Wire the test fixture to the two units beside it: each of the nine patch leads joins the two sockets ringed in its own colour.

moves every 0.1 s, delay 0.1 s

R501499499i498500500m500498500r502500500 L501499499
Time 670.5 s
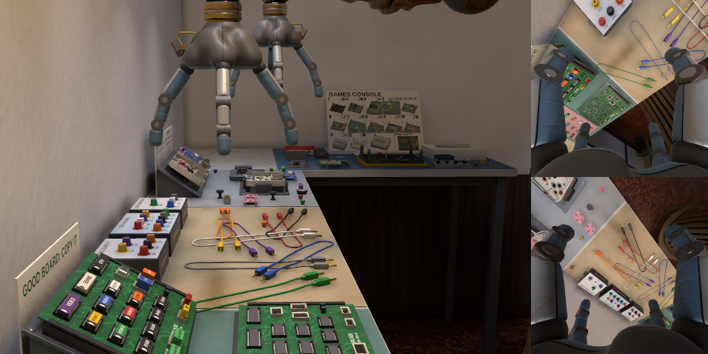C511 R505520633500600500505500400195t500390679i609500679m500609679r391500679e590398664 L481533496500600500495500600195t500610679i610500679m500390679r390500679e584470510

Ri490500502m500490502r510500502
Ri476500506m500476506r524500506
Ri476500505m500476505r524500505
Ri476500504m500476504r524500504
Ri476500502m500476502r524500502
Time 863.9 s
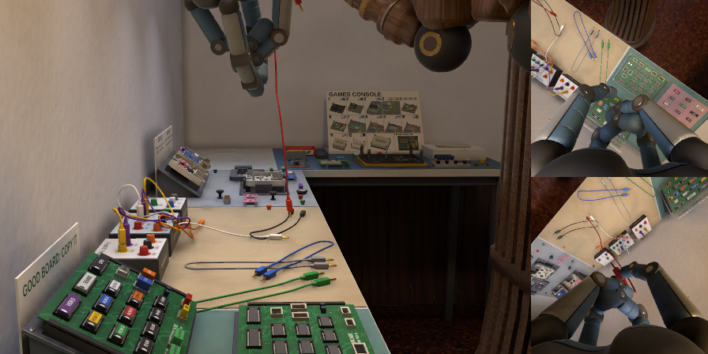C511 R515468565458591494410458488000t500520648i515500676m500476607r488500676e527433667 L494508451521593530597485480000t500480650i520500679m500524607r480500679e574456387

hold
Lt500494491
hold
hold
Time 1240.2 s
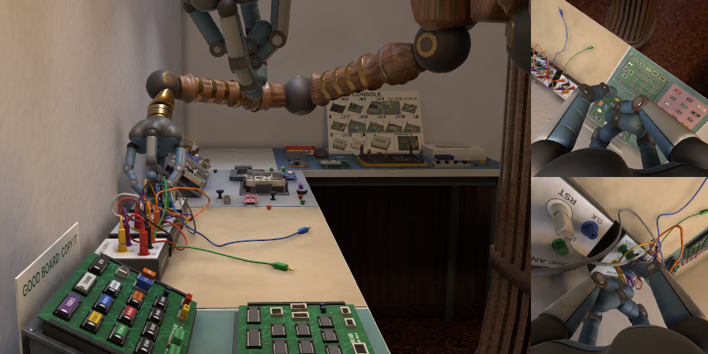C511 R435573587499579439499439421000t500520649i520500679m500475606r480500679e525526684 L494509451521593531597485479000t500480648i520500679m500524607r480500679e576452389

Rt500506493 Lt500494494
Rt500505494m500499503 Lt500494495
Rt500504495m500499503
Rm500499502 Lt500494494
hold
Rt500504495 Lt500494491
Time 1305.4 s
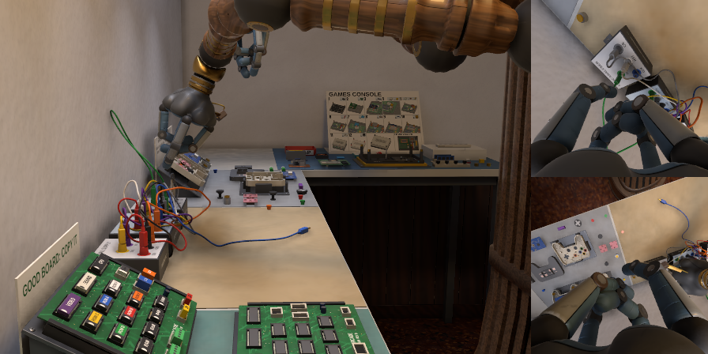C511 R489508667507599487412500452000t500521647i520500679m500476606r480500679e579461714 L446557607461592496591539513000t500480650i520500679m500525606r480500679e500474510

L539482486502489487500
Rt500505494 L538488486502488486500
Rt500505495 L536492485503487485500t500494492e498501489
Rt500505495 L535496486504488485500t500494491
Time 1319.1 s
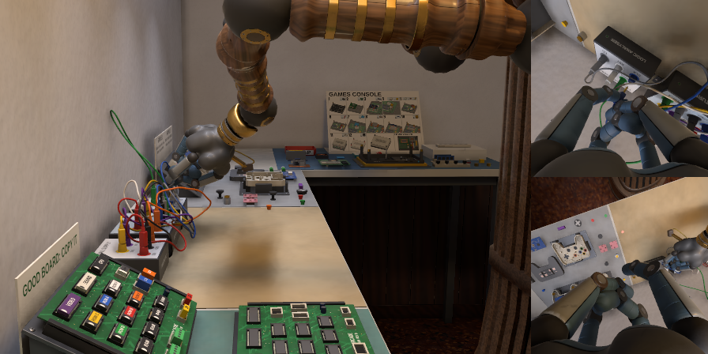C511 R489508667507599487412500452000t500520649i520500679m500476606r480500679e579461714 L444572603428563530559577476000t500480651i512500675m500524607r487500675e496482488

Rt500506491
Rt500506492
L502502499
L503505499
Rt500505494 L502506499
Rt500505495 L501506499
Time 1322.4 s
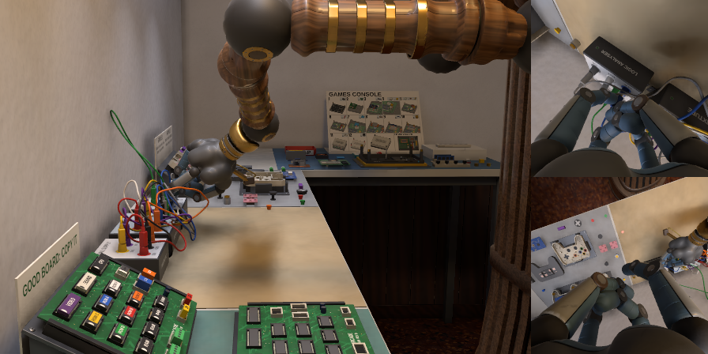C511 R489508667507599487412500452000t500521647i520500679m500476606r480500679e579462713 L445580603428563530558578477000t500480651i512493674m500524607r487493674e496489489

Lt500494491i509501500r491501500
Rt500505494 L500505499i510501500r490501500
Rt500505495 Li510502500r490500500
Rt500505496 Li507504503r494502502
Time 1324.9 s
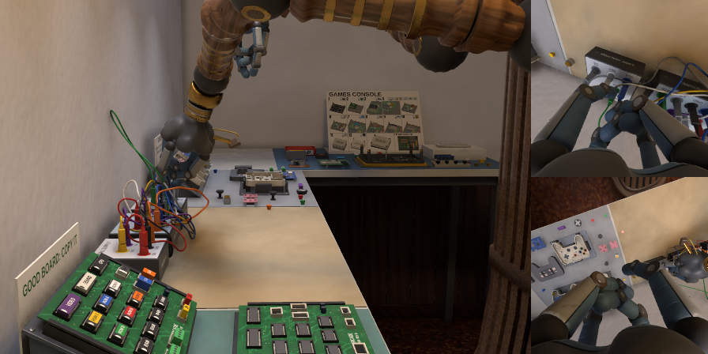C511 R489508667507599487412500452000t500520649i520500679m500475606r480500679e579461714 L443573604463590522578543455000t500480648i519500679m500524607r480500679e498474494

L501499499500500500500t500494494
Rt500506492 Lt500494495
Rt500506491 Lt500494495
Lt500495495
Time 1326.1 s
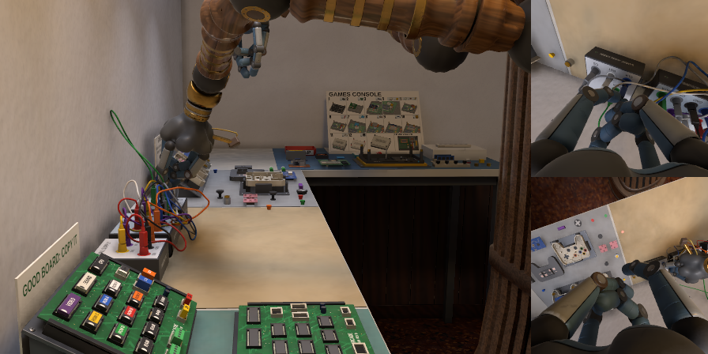C511 R489508667507599487412500452000t500520649i520500679m500476606r480500679e579461714 L443573604463590522578543455000t500480648i510500674m500524606r490500674e498474494

Lt500495495i482500487
Lt500495495
hold
hold
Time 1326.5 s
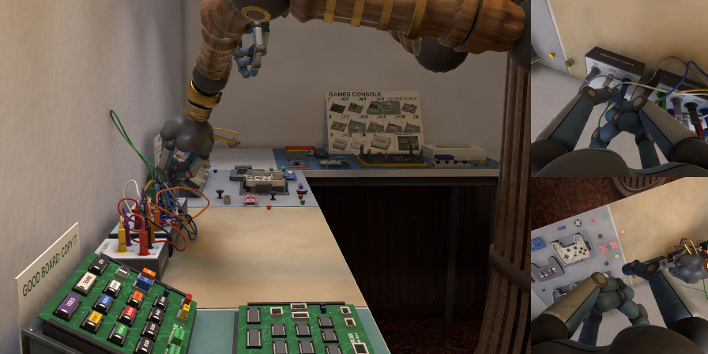C511 R489508667507599487412500452000t500521647i520500679m500476606r480500679e579461714 L443573604463590522578543455000t500480649i510501674m500524607r490500674e498474494

Rt500505494 L502505499
Rt500505495 L502511499
Rt500505495 L503516498t500494492
Rt500505496 L503521498t500494493
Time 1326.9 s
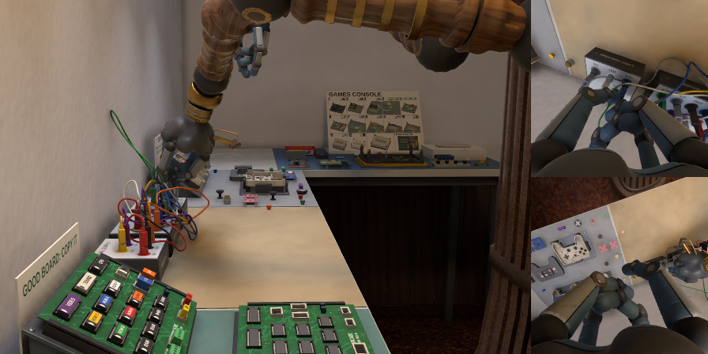C511 R489508667507599487412500452000t500520649i520500679m500475606r480500679e579461714 L443574604462590522578544455000t500480649i510498674m500524607r490497673e498474494

L502525498e498515507
Rt500506492 L501524499t500495495e499512506
L501527499499500498500
L501529499t500495495
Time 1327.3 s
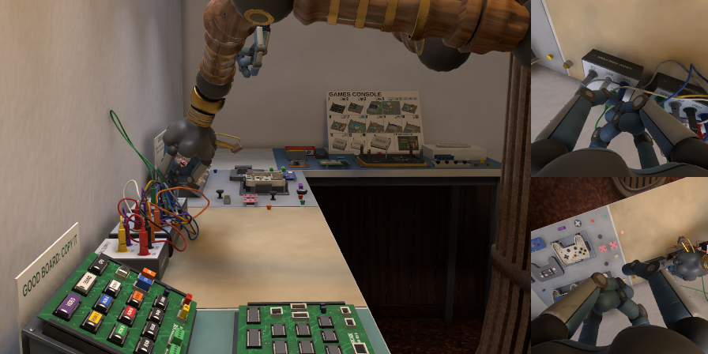C511 R489508666507599487412500452000t500520648i520500679m500476606r480500679e578461714 L444576603462589523578545455000t500480649i510494672m500524606r490494672e497475494

L500529499
hold
Rt500505494
Rt500505495
Rt500505495 L499526500
Rt500505495 L499518500
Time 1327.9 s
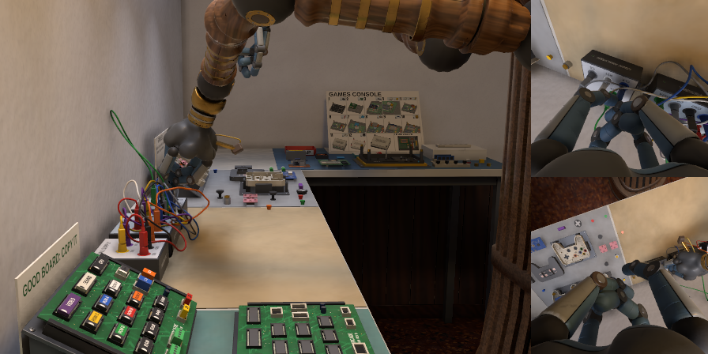C511 R489508666507599487412500452000t500520649i520500679m500475606r480500679e578462714 L444576603461589523577545455000t500479648i510493671m500524607r489492672e497476494

L498509501
Rt500506492 L497502501
L499498501e500500505
Rt500506492 L500499500e500499505
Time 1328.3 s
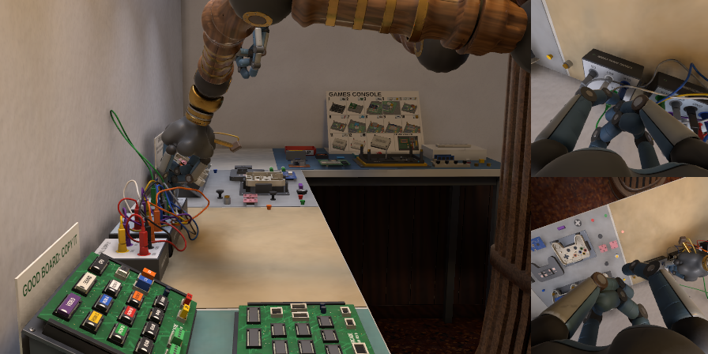C511 R488509667507599487412500452000t500520648i520500679m500476606r480500679e578462714 L443575604463590522578543455000t500480650i510498673m500525607r490498673e497475494

Lr518501488
Rt500506494 Lt500494491i482500488
hold
Rt500505495
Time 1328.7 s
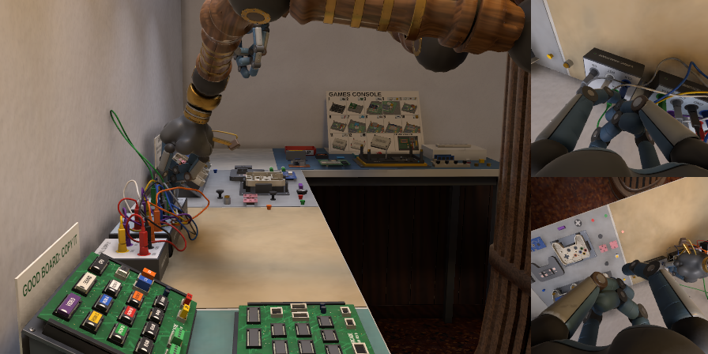C511 R489508667507599487412500452000t500521648i520500679m500475606r480500679e579461714 L443575604463591522578543455000t500480648i510499673m500524607r490499673e497474494

Rt500505495 Lt500494493
Li504500499r496500499
Lt500494494i510500500r490500500
Rt500506492 Lt500494495
Rt500506491 Li510500500r490500500
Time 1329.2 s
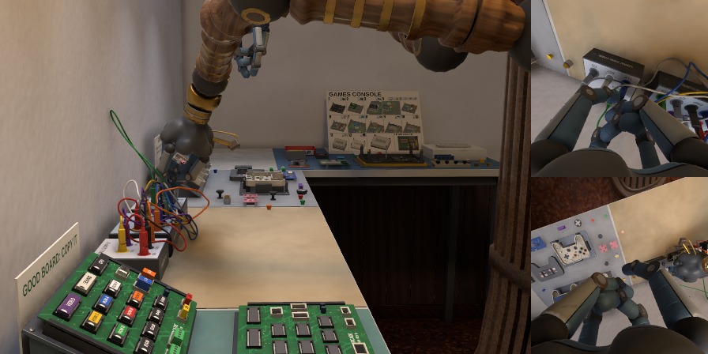C511 R489508667507599487412500452000t500520649i520500679m500476606r480500679e579461714 L443575604463591522578542455000t500480648i514499672m500524607r485499672e497475494

Rt500506492 L502499499t500495495i507500504r493500504
Li501500504r499501504
Lt500494492i496501502r504501502
Rt500505494 Lt500494491i497501502r504501502
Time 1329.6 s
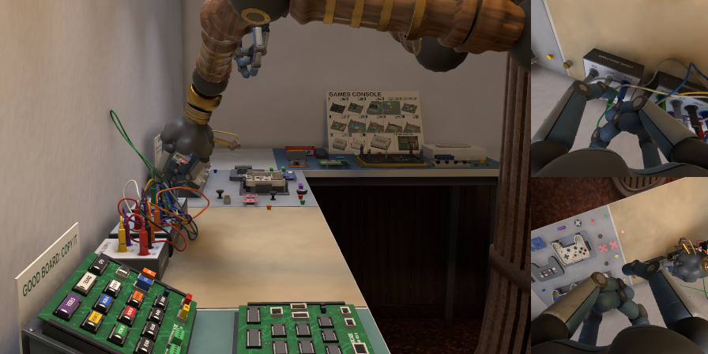C511 R489508667507599487412500452000t500521648i520500679m500476606r480500679e579461714 L443575604463591522578542455000t500480649i522499676m500524607r478499676e498474494

Rt500505495 Lt500494492i499501502r501500502
Rt500505495 Lr499500503
Rt500505495
Lt500494495i500500501
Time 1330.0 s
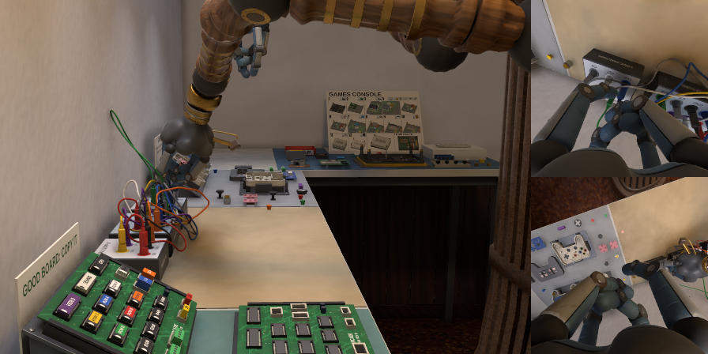C511 R489508667507599487412500452000t500520649i520500679m500475606r480500679e579461714 L443575604464591522578542455000t500480648i520500678m500524607r480500678e498475494

Rt500506492
Ri503500500r498500500 Lt500495495
Rt500506492
hold
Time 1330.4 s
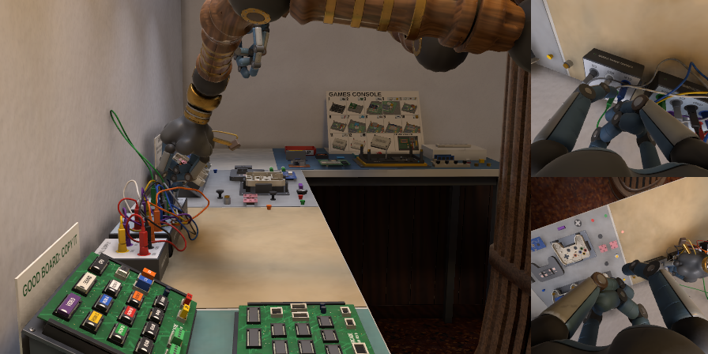C511 R489508667507599487412500452000t500520648i520500679m500476606r480500679e579461714 L443575604463591522578542455000t500480650i520500679m500524607r480500679e498474494

Rt500506494 Lt500494492
Lt500494491
Rt500505495 Lt500494492
Rt500505495
hold
Lt500494494
Lt500494495
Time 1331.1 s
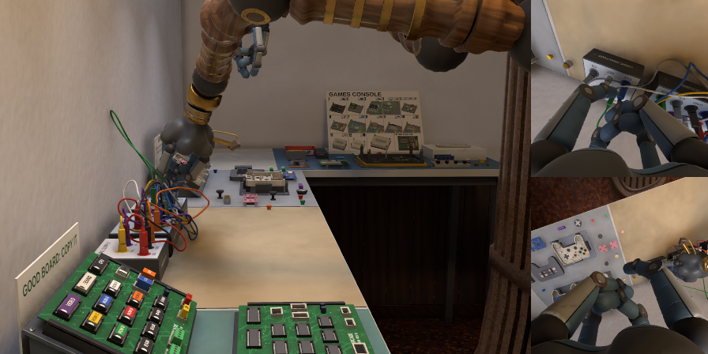C511 R489508667507599487412500452000t500520650i522500679m500475606r478500679e579461714 L443575604464591522578542455000t500480648i520500679m500524607r480500679e497475494

Rt500506492
Rt500506491 Lt500495495
Rt500506492
R502501498 L501498499t500494492
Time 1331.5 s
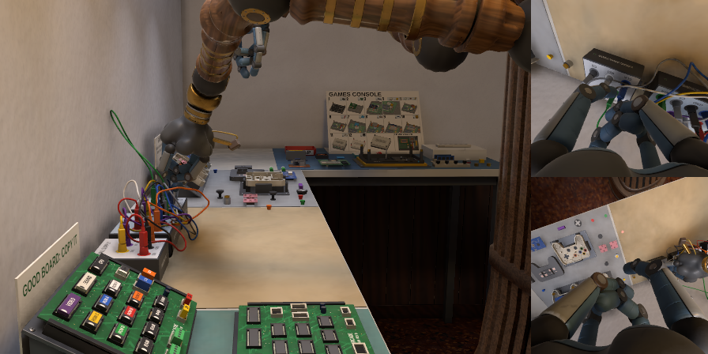C511 R489508667507599487412500452000t500520648i522500679m500476606r478500679e579461714 L443575604463591522578542455000t500480650i520500679m500524607r480500679e497474494

R503509496501501500500 L503490498t500494491
R505520494501503501500t500505494 L505480497
R507530491501504501500t500505495 L508468496t500494493e503483496
R509538490502505501500 L511461494e505476493
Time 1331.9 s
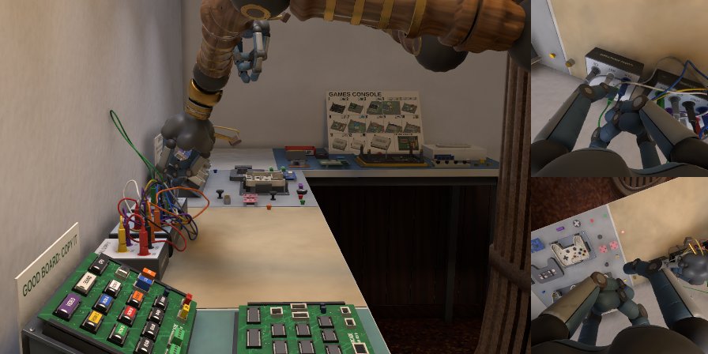C511 R489513666506599488411500454000t500520648i522500679m500475606r478500679e580463714 L444571603463591522578543455000t500480647i520500679m500524607r480500679e498472493

R510542488503505501500t500505496 L515457489499499497500e506475489
R510544488502505501500 L518456484499499494500t500494495e506478485
R509544488502505502500t500506494 L518459478499499492500e506481482
R509545488502506502500t500506492 L519464474499498491500t500494495e504492475
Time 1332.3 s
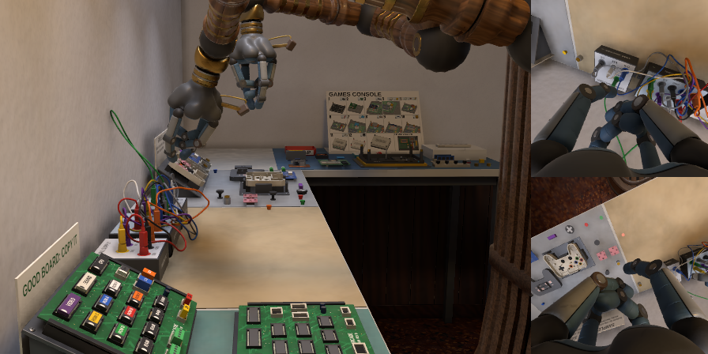C511 R493535661504599491408500462000t500520650i522500679m500476606r478500679e582473717 L451550598468592521581538455000t500480650i520500679m500525607r480500679e502458484

R509545488503506501500t500506491 L518470466499498491500e502503467
R509545488503505501500 L516478458500498492500t500494491
R508544487502505501500e494520501 L515483454500498493500
R509545488502506501500e494520501 L515484454500498493500e507505460
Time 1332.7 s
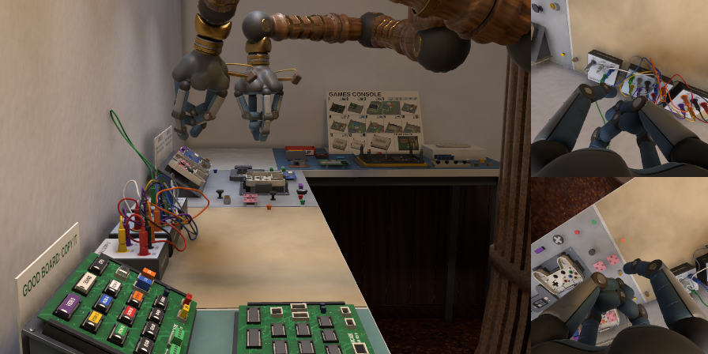C511 R497556656502600495405500470000t500521647i522500679m500476606r478500679e581481718 L458539582478596519586529458000t500480649i520500679m500524607r480500679e504456466

R509545490502506501500t500505495e494522500 L515485454500498493500e506515458
R509545489502506501500e493524500 L514488453500498493500e510511458
R508543490503505501500t500505495 L514488452500498493500t500494494e514503460
R507540491502505501500t500505495 L514488452501498494500t500494495e517500460
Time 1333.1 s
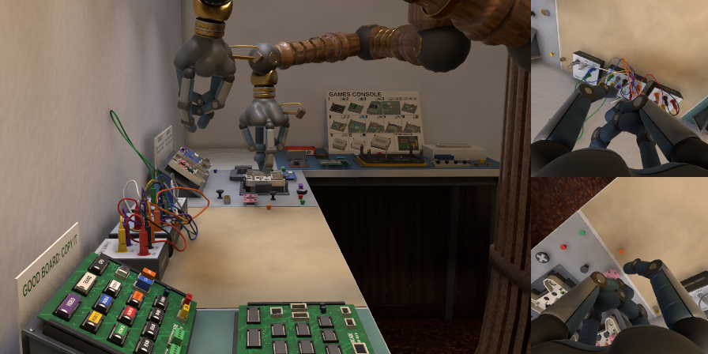C511 R500576651501600498402500479000t500520649i522500679m500475606r478500679e579491718 L465533562486597519589521460000t500480648i520500679m500524607r480500679e510458447

R506532492501504501500 L514488452501498494500e518501461
R505524494502503501500t500506494 L514489452500498494500t500494494e519502463
R503513496501502500500t500506492 L514489452501498494500e521503464
R502504498t500506491 L514490451501498493500t500494491e523503465
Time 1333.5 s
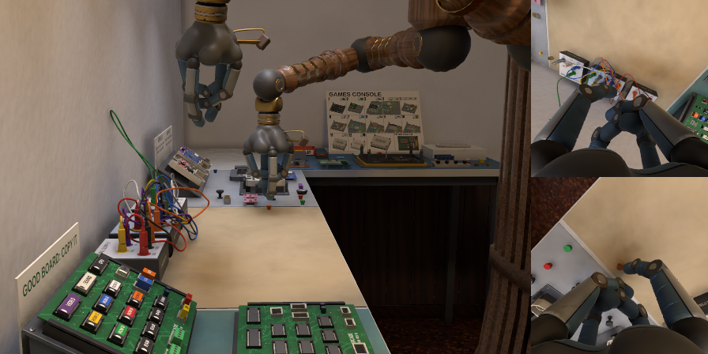C511 R502590648500600500401500484000t500520649i522500679m500476606r478500679e577498718 L471527541493598520592514463000t500480650i520500679m500524607r480500679e519458429

R502500499t500506492 L514489451501497493500
L514489451501497494500
R501499500 L513490451501498494500t500494493e526505469
Rt500505494 L513491452501498494500e527502472
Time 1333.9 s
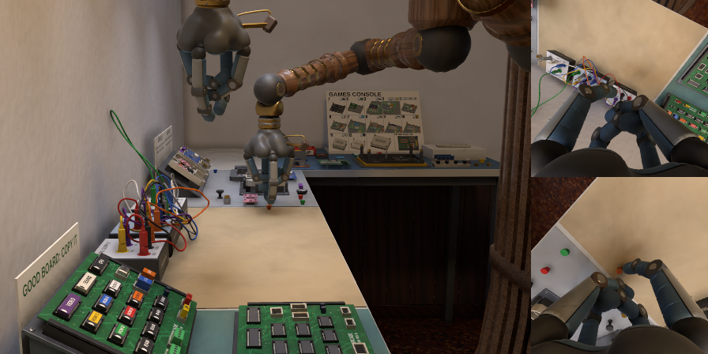C511 R502590648500600500401500485000t500521648i522500679m500476606r478500679e577498718 L476523520500597522594507467000t500480648i520500679m500524607r480500679e532459413

Rt500505495 L513491452501498494500t500494494
L513490451501498495500t500494495
Rt500505495 L514490450501497495500e529505476
L514491450501497494500t500494494e529504478
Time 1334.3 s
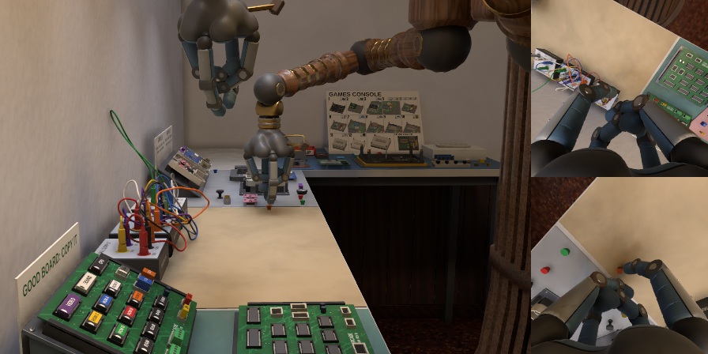C511 R502591648500600500401500485000t500520650i522500679m500475606r478500679e577498718 L482518499507597524596501470000t500480650i520500679m500524607r480500679e546461400

Rt500506494 L513491451501498494500e528505480
Rt500506492 L513491451501498494500t500494491e527505482
Rt500506491 L513491451501497495500e527505484
Rt500506492 L513491452502497495500e529496487
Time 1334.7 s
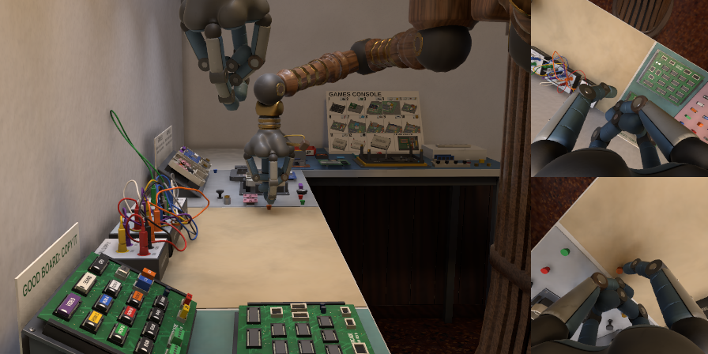C511 R502590648500600500401500485000t500520649i522500679m500476606r478500679e577498718 L487515481513596527596495474000t500480650i520500679m500524607r480500679e556463393

L513491453502497495500e527493490
L512491455501497495500e522499491
Rt500505494 L511493460501498495500t500494494e518503492
Rt500505495 L510494465501498496500t500494495
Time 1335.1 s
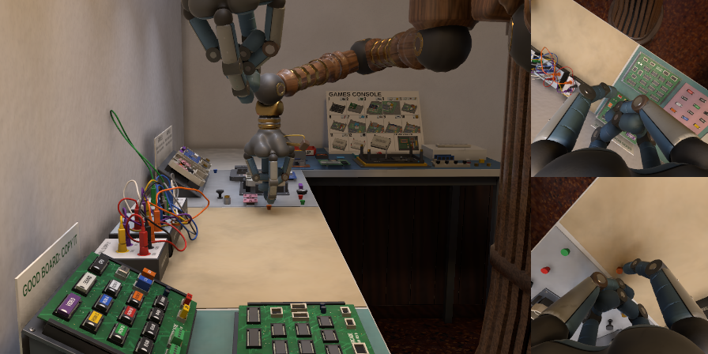C511 R502590648500600500401500485000t500521648i522500679m500475606r478500679e577498718 L493510458518593530597488478000t500480648i520500679m500524607r480500679e571462386

L506496479
Rt500505495 Lt500494494
L501500501
Rt500506494 L501500501t500494491
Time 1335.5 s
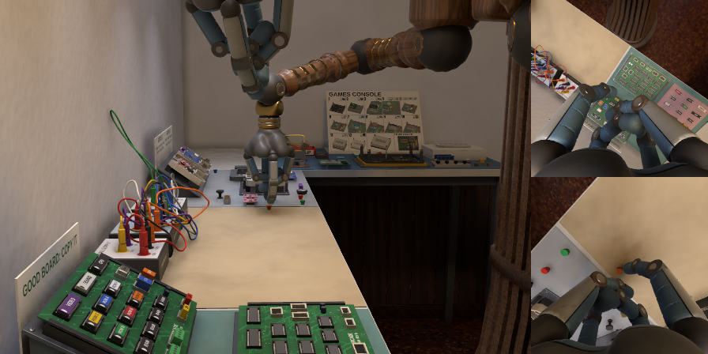C511 R502590648500600500401500485000t500520650i522500679m500475606r478500679e577498718 L495509450520593532597486480000t500480650i520500679m500524607r480500679e574463385

Rt500506492
Rt500506491
R501499500t500506492 Lt500494493
L501499501
R500500501 Lt500494494
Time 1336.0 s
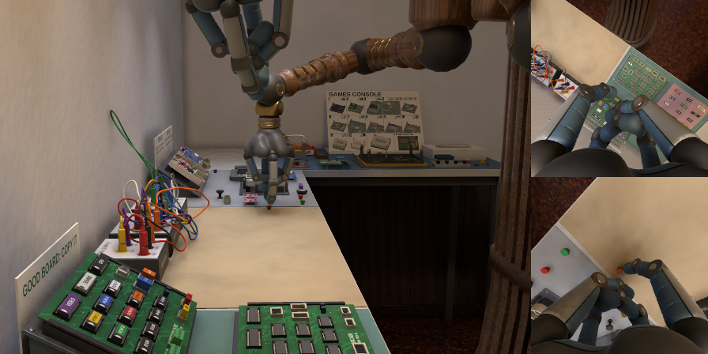C511 R502590648500600500401500485000t500521647i522500679m500476606r478500679e577498718 L495509450520593531597485480000t500480648i520500679m500524607r480500679e574463385

Rt500505494 Lt500494495
Rt500505495 L502500500
Lt500494494
R501502500t500505493m500500504
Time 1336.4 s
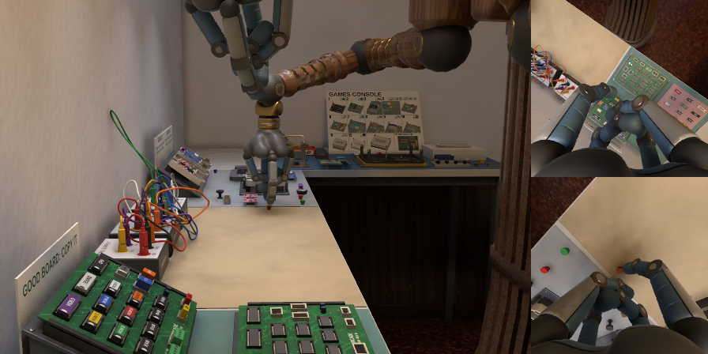C511 R502591649500600500401500485000t500520649i522500679m500475606r478500679e577498718 L495509451521593531597485480000t500480651i520500679m500524607r480500679e574463385

R501507500501501501500t500506493 Lt500494491
R501510500
R501509500t500504495m500499503
R501507500t500503496m500499502
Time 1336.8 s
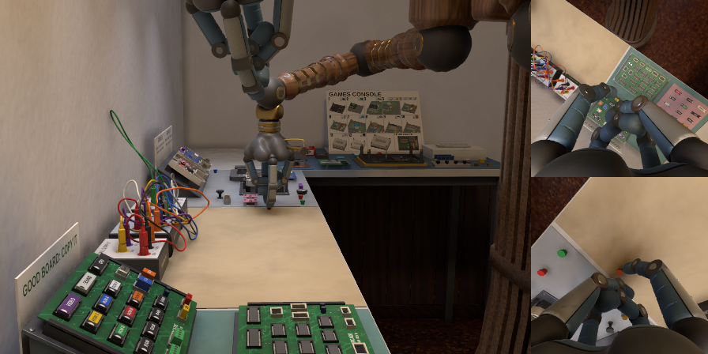C511 R502594649500600501401500485000t500521648i522500679m500477606r478500679e577501717 L495509451520593531597485480000t500480648i520500679m500524607r480500679e574463385

R500504500
R500502500t500504495 Lt500494494
R501501501 Lt500494495
hold
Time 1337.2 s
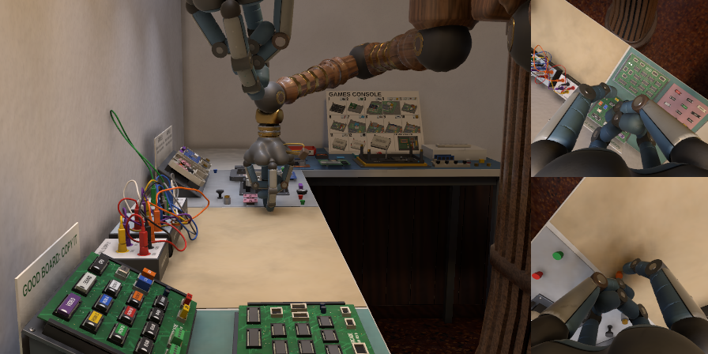C511 R501596648500600501401500485000t500521648i522500679m500476605r478500679e576502717 L495509451520593531597485480000t500480649i520500679m500525607r480500679e574463385

Rr499499501 Lt500494494
Rt500504494i500500501r499499500
Rt500505494i495500499r506499498 Lt500494491
Ri494500497r507500496
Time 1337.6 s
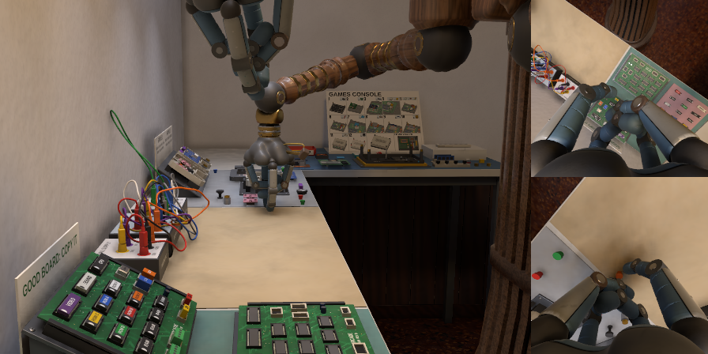C511 R502595648500600500401500485000t500521647i522500679m500476604r479500679e577502717 L495509451520593531597485480000t500480649i520500679m500524607r480500679e574463385

R501501501500500500500t500505493i494500497r507500497
Rt500505493 Lt500494493
Rt500504495
Rt500504495i499500500 Lt500494494
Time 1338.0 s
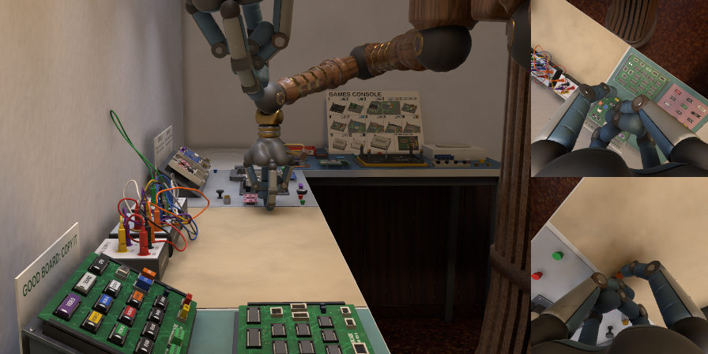C511 R502596649500600500401500485000t500521646i517500676m500476605r485500676e577502717 L495509451521593531597485480000t500480648i520500679m500524607r480500679e574463385

Ri498500500r502500499 Lt500494495
Rr503500499
Ri497500499 Lt500494494
Ri496500498r504500498
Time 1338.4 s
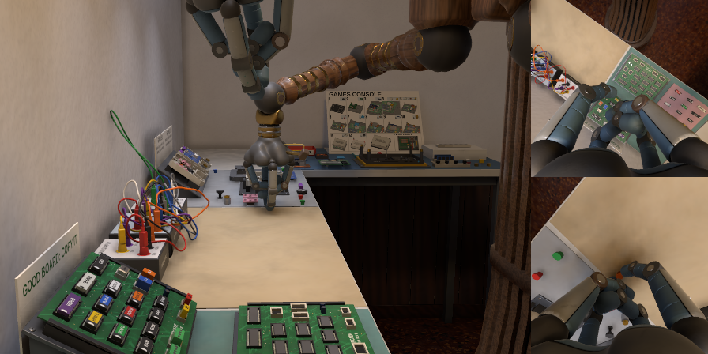C511 R502596649500600500401500485000t500521647i516500677m500476604r486500676e577502717 L495509451520593531597485480000t500480650i520500679m500524607r480500679e574463385

Rt500505494 Lt500494491
hold
hold
R501497500t500504495i496500498
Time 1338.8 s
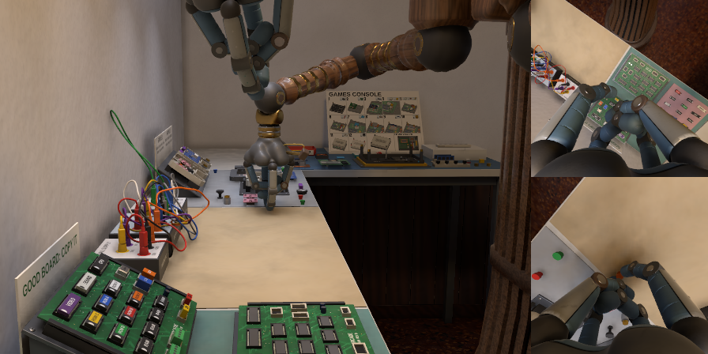C511 R502596649500600500401500485000t500521646i516500677m500477605r486500675e577502717 L495509451520593531597485480000t500480648i520500679m500524607r480500679e574463385

R501494498
R500491491 Lt500494494
R499490483 Lt500494495
R499491472
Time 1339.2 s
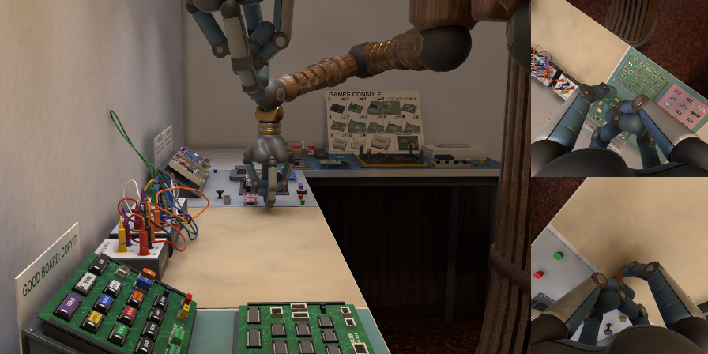C511 R501593645500600500401500485000t500521646i516500677m500476605r486500675e574501717 L495509451520593531597485480000t500480650i520500679m500525607r480500679e574463385

R499493464 Lt500494494
R498496461e465505488
R498498460e462504485 Lt500494491
R498499460e463507484
